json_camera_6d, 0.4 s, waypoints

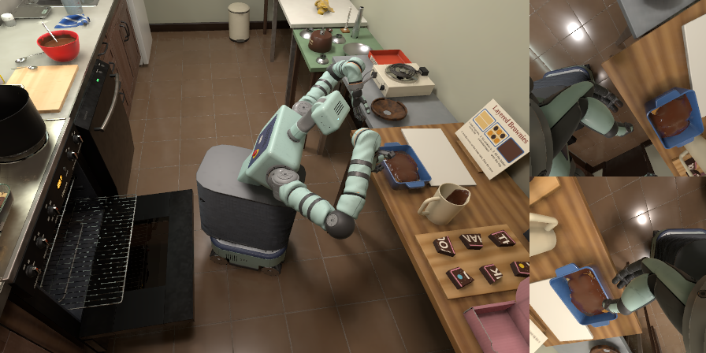R 446 -52 1203, 81 -9 59, -34 74 58, 32, tips 13 17 104, 18 61 105, 3 62 106. L 437 -267 1393, 39 87 -29, 19 -38 -91, 32, tips 12 -17 105, 17 -62 105, 3 -62 105. Base. Camera 1858, 4 -66 -75
{"right": {"position": [0.446, -0.052, 1.203], "rotation": [0.485, 0.671, -0.561, -0.342, 0.736, 0.584], "gripper": 0.032, "thumb": [0.013, 0.017, 0.104], "index": [0.018, 0.061, 0.105], "middle": [0.003, 0.062, 0.106]}, "left": {"position": [0.437, -0.267, 1.393], "rotation": [0.900, -0.302, 0.313, 0.187, -0.380, -0.906], "gripper": 0.032, "thumb": [0.012, -0.017, 0.105], "index": [0.017, -0.062, 0.105], "middle": [0.003, -0.062, 0.105]}, "base": [0.000, 0.000, 0.000]}

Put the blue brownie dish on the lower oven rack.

{"right": {"position": [0.446, -0.052, 1.203], "rotation": [0.484, 0.671, -0.561, -0.342, 0.736, 0.584], "gripper": 0.032, "thumb": [0.012, 0.017, 0.104], "index": [0.018, 0.062, 0.105], "middle": [0.004, 0.062, 0.105]}, "left": {"position": [0.437, -0.266, 1.392], "rotation": [0.900, -0.302, 0.313, 0.187, -0.380, -0.906], "gripper": 0.033, "thumb": [0.012, -0.017, 0.105], "index": [0.017, -0.062, 0.105], "middle": [0.003, -0.062, 0.105]}, "base": [0.002, 0.002, -0.037]}
